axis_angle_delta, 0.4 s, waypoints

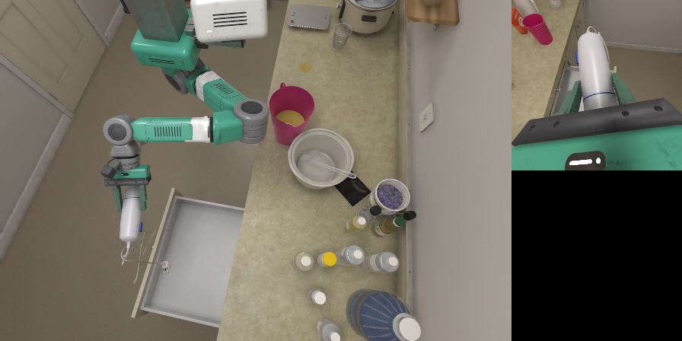R -19 -494 1263, 9 -77 -63, -95 -25 18, 53. Base. Camera 397 -606 2014, -10 35 -93, 98 18 -4

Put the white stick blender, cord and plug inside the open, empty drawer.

position: 0.0 0.0 0.2; rotation: -0.97 0.26 -0.01 0.1; gripper: 4.3
base: 0.0 0.0 0.0
